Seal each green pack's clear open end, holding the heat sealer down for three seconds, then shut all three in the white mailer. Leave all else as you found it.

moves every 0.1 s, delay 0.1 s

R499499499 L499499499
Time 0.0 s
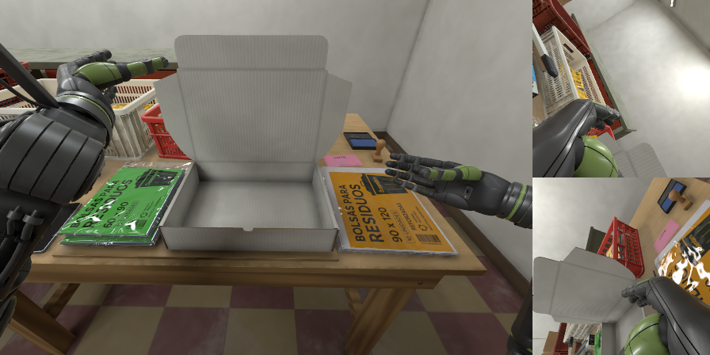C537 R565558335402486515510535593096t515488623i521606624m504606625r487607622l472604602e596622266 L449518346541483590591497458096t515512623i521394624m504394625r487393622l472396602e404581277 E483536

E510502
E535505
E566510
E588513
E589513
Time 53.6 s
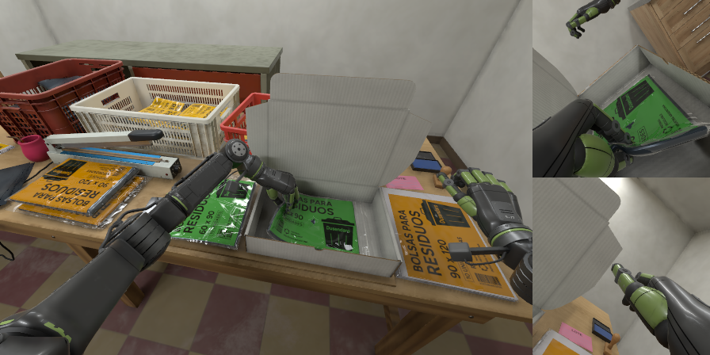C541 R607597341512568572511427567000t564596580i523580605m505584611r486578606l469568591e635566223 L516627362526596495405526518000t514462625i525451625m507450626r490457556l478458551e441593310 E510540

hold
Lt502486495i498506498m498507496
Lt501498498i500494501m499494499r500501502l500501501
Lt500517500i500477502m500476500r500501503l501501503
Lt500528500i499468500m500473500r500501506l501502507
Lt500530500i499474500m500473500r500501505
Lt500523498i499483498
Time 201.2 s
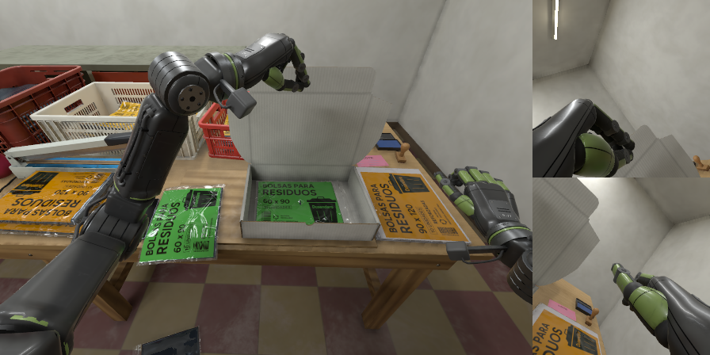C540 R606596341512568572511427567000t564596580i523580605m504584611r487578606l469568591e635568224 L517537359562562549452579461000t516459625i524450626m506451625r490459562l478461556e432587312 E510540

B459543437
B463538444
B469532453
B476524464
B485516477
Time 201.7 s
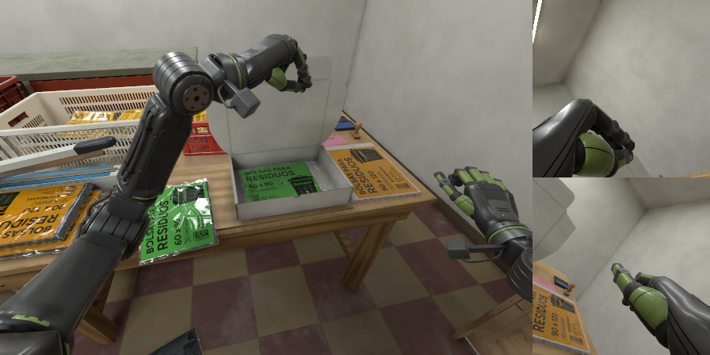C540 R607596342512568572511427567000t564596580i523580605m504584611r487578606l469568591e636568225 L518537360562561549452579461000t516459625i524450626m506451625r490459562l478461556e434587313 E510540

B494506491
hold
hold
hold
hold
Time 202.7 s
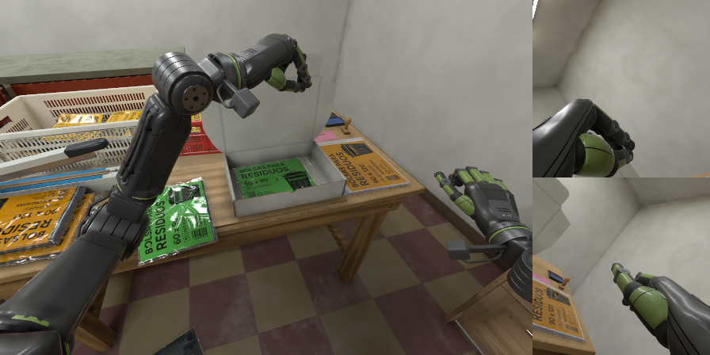C540 R607597342512568572511427567000t564596580i523580605m504584611r487578606l469568591e635568224 L518538360562562549452579461000t516459625i524450626m506451625r490459562l478461556e433587312 E510540

hold
hold
hold
hold
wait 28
Le489492501
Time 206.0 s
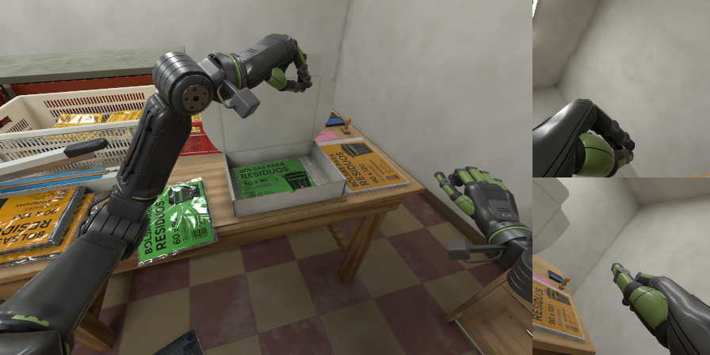C540 R606597342512568572511427567000t564596580i523580605m504584611r487578606l469568591e635568224 L518538360562562549452579461000t516459625i524450626m506451625r490459562l478461556e433587312 E510540

Le477483501
Le474477501
Le475477500
L499499498e477476499
L498501498t500498499i500500499m500499500r500501500e479482497
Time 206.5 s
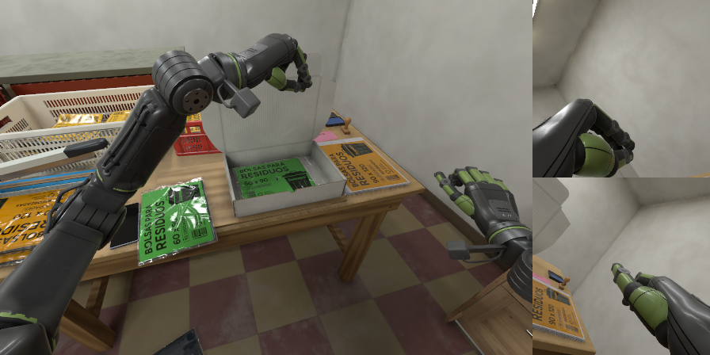C540 R606597341512568572511427567000t564596580i523580605m504584611r487578606l469568591e635568224 L518538360561562549452579461000t516459625i524450626m506451625r490459562l478461556e423578312 E510540

L493507496502499499500t499509501i502487502m501487502r500501501l501500501e485498494
L486516494503496497500t499524500i501474501m501477501r500500502l500500502e487518489
L479526490505493494500t500531500i501472500m500469500r500500502l501501502e483535480
L471536488507491493500t500524499i499481499r500500502l500500502e478546469
L464544485509489492500i499488498m499486499r500500502e470549456
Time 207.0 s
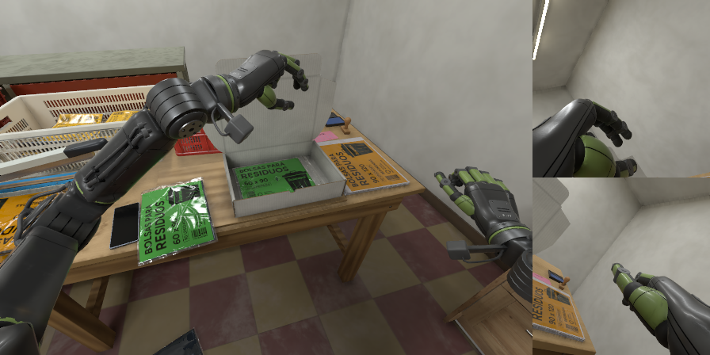C540 R606597341512568572511427567000t564596580i523580605m504584611r487578606l469568591e635568224 L513545358561557555458582462034t515478625i525428627m507430626r490459564l479461558e413582307 E510540

L462549483509488491500i499494499r500500502l500500501e467545446
L463549482509488491500m500498500e472541441
L465548482508489492500e480539438
L466549481506489494500e485533436
L466549480503488496500e489527434
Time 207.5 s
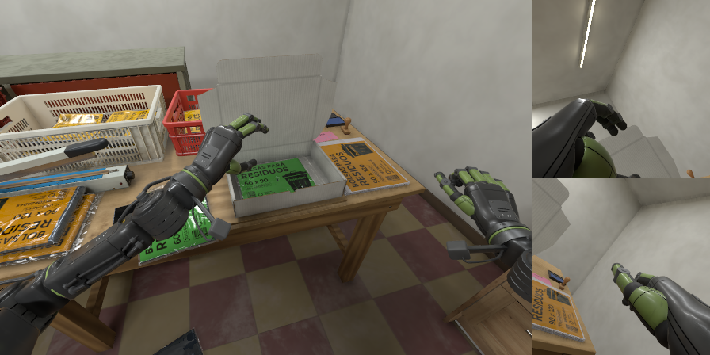C540 R607597342512568572511427567000t564596580i523580605m504584611r487578606l469568591e635568224 L494569349555538575478593469060t515491624i524416625m506416625r490459566l479461560e399606278 E510540

L466549478501488498500e497525430
L467550477499488500500e507524423
L467551476497488501500e518522418
L467551476496488501500e530518416
L468550478495488501500e524505429
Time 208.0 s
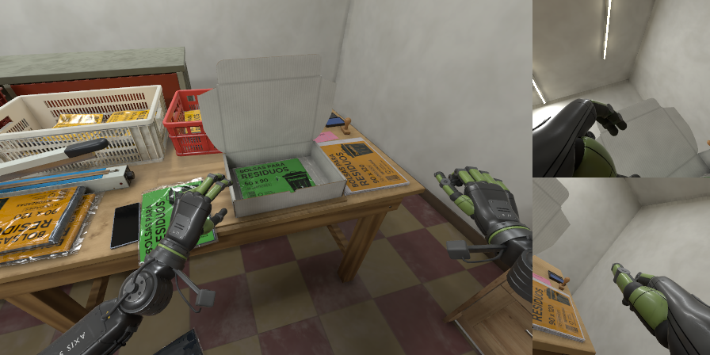C540 R607597342512568572511427567000t564596580i523580605m504584611r487578606l469568591e635568225 L476596337540535585487594467060t515491624i524416625m506416625r490459566l479461560e400619238 E510540

L470548479495489501500e502488454
L470547479496490501500
L468549478495489502500
L467549478492488502500
L467550479489488502500
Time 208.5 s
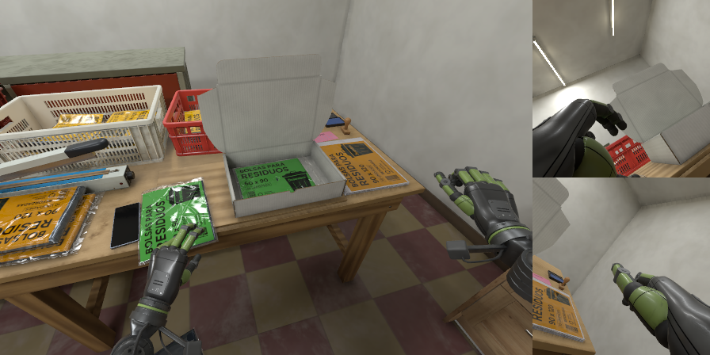C540 R607597342512568572511427567000t564596580i523580605m504584611r487578606l469568591e635568225 L459623325521544587493590457060t515491624i524416625m506416625r490459566l479461560e401614213 E510540

L466550480487488502500
L465550482485487502500e512495476
L465550483483487502500
L466550483483487501500
L467549483484487501500
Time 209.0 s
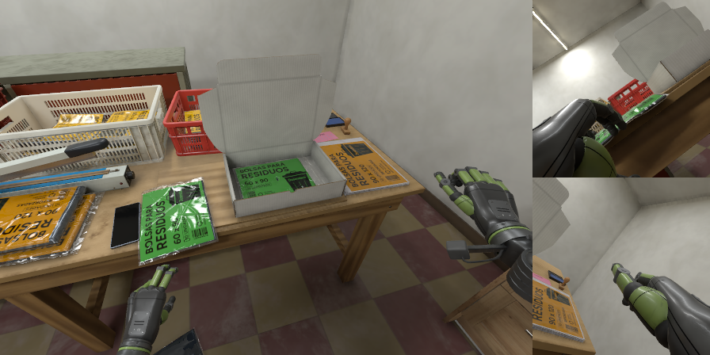C540 R607597342512568572511427567000t564596580i523580605m504584611r487578606l469568591e635568225 L440651313500565576502576435060t515491624i524416625m506416625r490459566l479461560e404609201 E510540

L467551482483486500500
L470552483484486497500e523509491
L472553483484485495500
L473554482484484493500
L475553483485484492500
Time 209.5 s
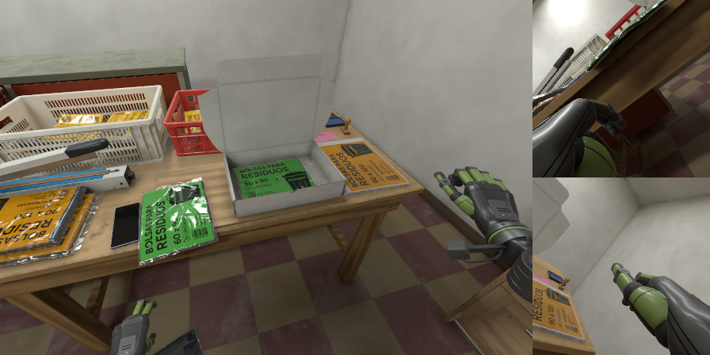C540 R607597342512568572511427567000t564596580i523580605m504584611r487578606l469568591e635568225 L422680302486585551524553419060t515491624i524416625m506416625r490459566l479461560e414613197 E510540

L477552484484485493500
L480550485484487493500e501512517
L484545486486490494500e495510518
L488537488487492495500
L493527492490495496500
